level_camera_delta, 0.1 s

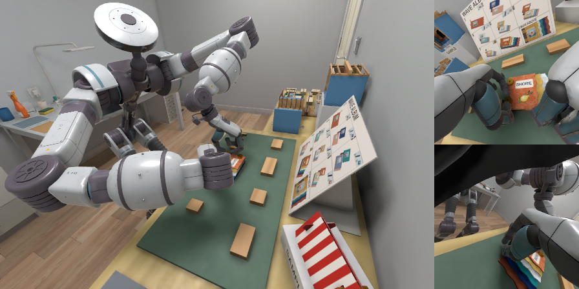R -72 469 576, -6 91 42, -11 -42 90, 4, tips 21 46 153, 29 71 155, 6 70 154. L 15 463 670, -5 100 1, -100 -5 1, 5, tips 25 -36 133, 33 -69 136, 9 -53 89. Camera 506, -4 53 85, 100 7 0

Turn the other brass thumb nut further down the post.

R501500500500500500501t500500500i500499500m500499500 L502500500499555500495t502478490i499522486m500500496
